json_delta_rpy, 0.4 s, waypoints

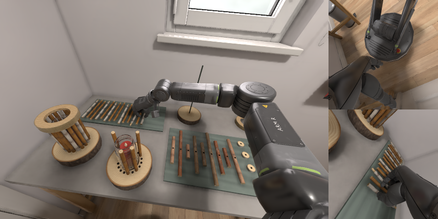R 605 -138 831, 23 -12 -97, 48 88 0, 7, tips 15 31 124, 15 62 126, 6 43 74, -10 40 66, -21 39 60. L 220 262 639, 16 45 -88, 38 79 48, 96, tips 15 12 123, 21 -106 124, 4 -106 125, -13 -107 122, -28 -104 102. Base. Head -24 32. Camera 159 -36 1270, 67 -35 -65, -40 -91 7

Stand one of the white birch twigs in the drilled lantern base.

{"right": {"position": {"x": -7.8, "y": 2.4, "z": -22.1}, "rotation": {"roll": 0.0, "pitch": 0.1, "yaw": 0.5}, "grip": 0.08, "thumb": {"thumb_x": -0.2, "thumb_y": 0.3, "thumb_z": 0.0}, "index": {"index_x": -0.1, "index_y": -0.2, "index_z": -0.1}, "middle": {"middle_x": 0.0, "middle_y": 0.0, "middle_z": -0.1}, "ring": {"ring_x": 0.0, "ring_y": 0.1, "ring_z": 0.0}, "little": {"little_x": 0.2, "little_y": 0.4, "little_z": -0.5}}, "left": {"position": {"x": -0.1, "y": -0.1, "z": 0.1}}, "base": {"forward": -0.1, "left": 0.1, "turn_left": 0.0}}
